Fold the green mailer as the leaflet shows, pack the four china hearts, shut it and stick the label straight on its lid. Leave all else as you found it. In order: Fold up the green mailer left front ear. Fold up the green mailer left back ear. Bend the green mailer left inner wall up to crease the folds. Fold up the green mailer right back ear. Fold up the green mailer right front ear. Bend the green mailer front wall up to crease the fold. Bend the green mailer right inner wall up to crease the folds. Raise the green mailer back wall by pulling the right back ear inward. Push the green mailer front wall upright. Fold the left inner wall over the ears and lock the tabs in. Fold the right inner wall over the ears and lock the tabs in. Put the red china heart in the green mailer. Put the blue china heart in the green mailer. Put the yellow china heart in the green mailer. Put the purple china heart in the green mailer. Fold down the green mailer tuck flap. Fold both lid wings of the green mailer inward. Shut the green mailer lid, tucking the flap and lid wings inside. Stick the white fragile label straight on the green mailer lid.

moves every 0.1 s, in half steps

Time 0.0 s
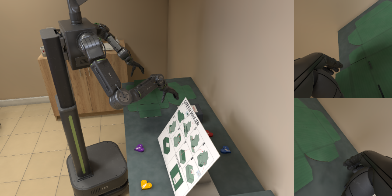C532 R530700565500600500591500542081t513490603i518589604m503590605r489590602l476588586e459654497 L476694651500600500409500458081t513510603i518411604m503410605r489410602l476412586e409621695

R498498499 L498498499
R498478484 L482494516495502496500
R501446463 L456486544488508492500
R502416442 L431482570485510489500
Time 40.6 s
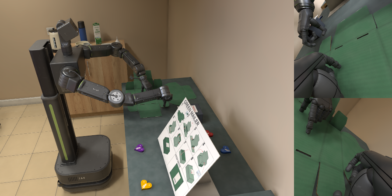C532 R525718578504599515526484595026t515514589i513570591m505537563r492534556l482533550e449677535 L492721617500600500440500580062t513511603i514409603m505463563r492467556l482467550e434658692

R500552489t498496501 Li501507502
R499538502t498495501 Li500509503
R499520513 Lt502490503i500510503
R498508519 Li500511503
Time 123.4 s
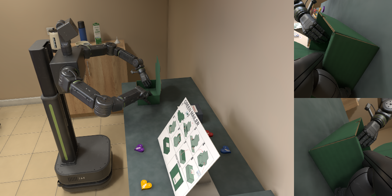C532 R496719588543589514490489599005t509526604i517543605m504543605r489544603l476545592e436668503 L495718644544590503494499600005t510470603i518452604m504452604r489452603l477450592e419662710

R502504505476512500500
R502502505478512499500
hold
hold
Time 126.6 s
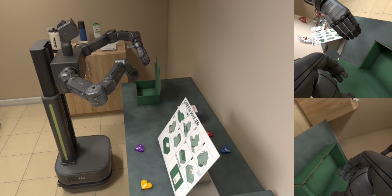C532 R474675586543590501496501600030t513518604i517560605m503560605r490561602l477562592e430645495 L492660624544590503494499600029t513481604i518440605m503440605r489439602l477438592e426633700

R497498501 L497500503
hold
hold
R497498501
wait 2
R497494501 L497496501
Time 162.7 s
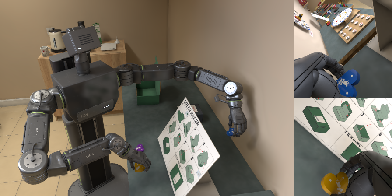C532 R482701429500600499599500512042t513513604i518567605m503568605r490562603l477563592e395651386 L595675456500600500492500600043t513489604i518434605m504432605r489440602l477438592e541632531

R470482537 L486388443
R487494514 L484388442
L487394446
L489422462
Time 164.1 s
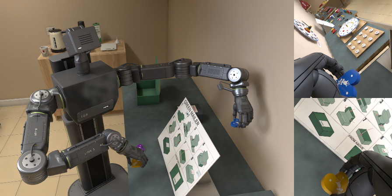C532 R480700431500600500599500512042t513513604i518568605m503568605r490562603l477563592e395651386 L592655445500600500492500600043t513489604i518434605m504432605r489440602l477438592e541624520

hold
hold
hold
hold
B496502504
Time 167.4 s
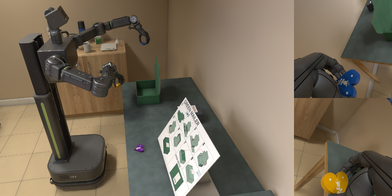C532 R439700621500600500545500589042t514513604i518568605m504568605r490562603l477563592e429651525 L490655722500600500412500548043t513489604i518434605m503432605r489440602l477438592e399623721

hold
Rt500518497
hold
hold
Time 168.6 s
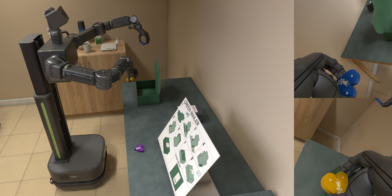C532 R467690625499600500530500595042t514513604i518568605m504568606r490562603l477563592e434643533 L489655722500600500412500548043t513489604i518434605m503432605r489440602l477438592e398623721

R624520512501480498500
R615528512501482498500
R580524508
R540516503501494498500t499518497
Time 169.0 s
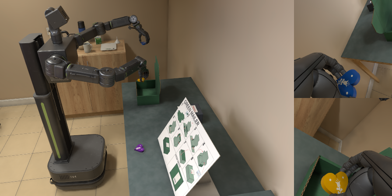C532 R487694627499600500520500598042t514513604i518568605m504568606r490562603l477563592e436647547 L489655722500600500412500548043t513489604i518434605m503432605r489440602l477438592e398623721

hold
hold
hold
hold
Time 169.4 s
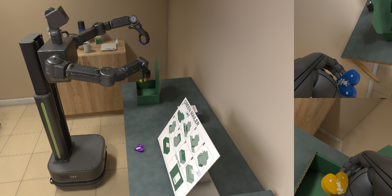C532 R488695627500600500520500598042t512513604i518567605m504568606r490562603l477563592e436647549 L489654722500600500412500548043t513489604i518434605m503432605r489440602l477438592e398623721

hold
Rt502518497
R496498498
R496498498 Lt502482497
hold
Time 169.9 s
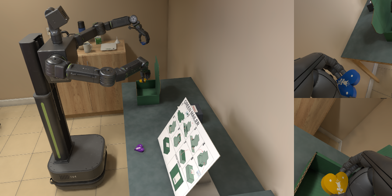C532 R488695627500600500520500598042t512513604i518567605m504568606r490562603l477563592e436647549 L489655722500600500412500548043t513489604i518434605m503432605r489440602l477438592e398623721

hold
R496536498e498514510
R496574498e494532517
R496602498
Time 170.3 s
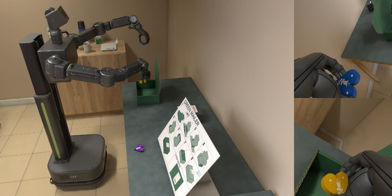C532 R488697627500600500520500598042t512513604i518567605m504568606r490562603l477563592e435649550 L489655722500600500412500548043t513489605i518434605m503432605r489440602l477438592e398623721

R496604498
R496592498
R496576498
R496554498
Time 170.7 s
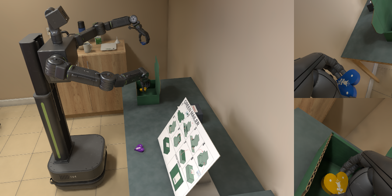C532 R488715627499600500520500598042t512513604i518567605m504568606r490562603l477563592e433657553 L489655722500600500412500548043t513489605i518434605m503432605r489440602l477438592e398623721

R496534498
hold
R496506498
hold
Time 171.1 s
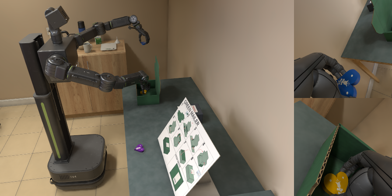C532 R488720627500600500520500598042t512513604i518567605m504568606r490562603l477563592e432660555 L489655722500600500412500548043t513489605i518434605m503432605r489440602l477438592e398623721

Rt503518496
hold
hold
Rt500509499i499494499m500496499
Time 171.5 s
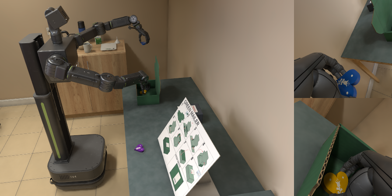C532 R488720627500600500520500598042t514513604i518568606m504568606r490562603l477563592e432660555 L489655722500600500412500548043t513489605i518434605m503432605r489440602l477438592e398623721

Rt499500500i500499500m500500501
Rt499499500i500501500m500501500r500501500l500501500
Rt499499500i500502500m500502500r500502500l500502500
Rt499499500i500502500m500503500r500503500l500503500
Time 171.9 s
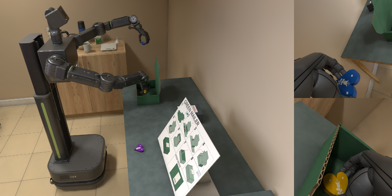C532 R488720627500600500520500598046t514510604i518569605m503569606r490563603l477564592e432660555 L489655722500600500412500548043t513489605i518434605m503432605r489440602l477438592e398623721

Rt500498500i500503500m500504500r500504500l500504500
Rt500494500i500505500m500507500r500510500l500510500
Rt500495500i500503500m500507500r500510500l500508500
hold
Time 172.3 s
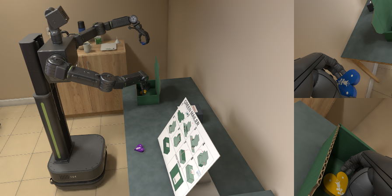C532 R488720627500600500520500598054t513507604i518573606m503574606r490570603l477573592e432660555 L489655722500600500412500548043t513489605i518434605m503432605r489440602l477438592e398623721

Rr500502499l500502500
Rm500499500
hold
Rm500498500
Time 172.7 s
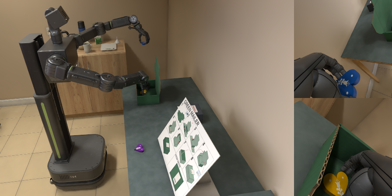C532 R488720627500600500520500598057t513504604i518573606m503576606r490574602l477574592e432660555 L489655722500600500412500548043t513489605i518434605m503432605r489440602l477438592e398623721

hold
R499490497
R499478497
R499454497m500499500
R497430497
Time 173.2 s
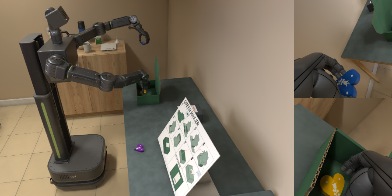C532 R488716627500600500520500598057t513504604i518573606m503575606r490574602l477574592e433658554 L489655722500600500412500548043t513489605i518434605m503432605r489440602l477438592e398623721

R497426497m500499500
R496448498
R496474498 Lt500481497
hold
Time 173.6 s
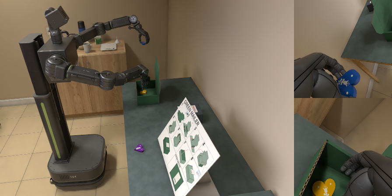C532 R488708627500600500520500598057t513504604i518573606m503574606r490574602l477574592e434654551 L489655722500600500412500548043t513489605i518434605m503432605r489440602l477438592e398623721

hold
hold
R497454497t499497500i500504500m500504500r500504500l500505498e510472498
R498416490500502500500e511452481
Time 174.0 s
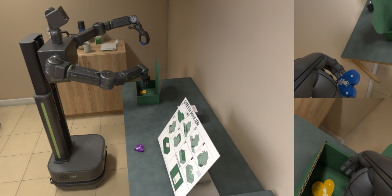C532 R488705627500600500520500598060t513503604i518576606m503576606r490576602l478576591e434654551 L489655722500600500412500548043t512489604i518434605m503432605r489440602l477438592e398623721

R497410453500514500500e507450440
R493438409500530500500e494462396
R491466373500544500500t500499500l499502499e480472368
R492480358500548500500
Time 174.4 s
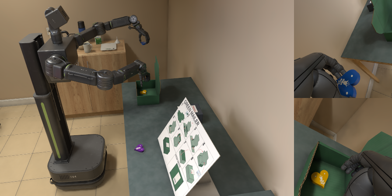C532 R488695613500600500536500593064t512501604i518577606m503578606r490578602l478577591e434646537 L489655722500600500412500548043t512489604i518434605m503432605r489440602l477438592e398623721

R492484356500550500500
R492488358499550502500 Lt502482497
R492490358499550502500
R492492356499550502500e442482399
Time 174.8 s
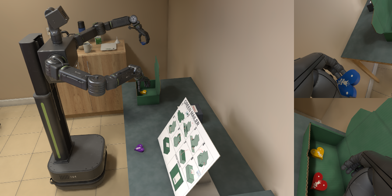C532 R487693590500600500560500580064t512501604i518577606m503578606r490578602l478576591e427643516 L489655722500600500412500548043t513489604i518434605m503432605r489440602l477438592e398623721

R492494356500550500500
R492496356500550500500
R492498358500550500500
R492500356500550500500
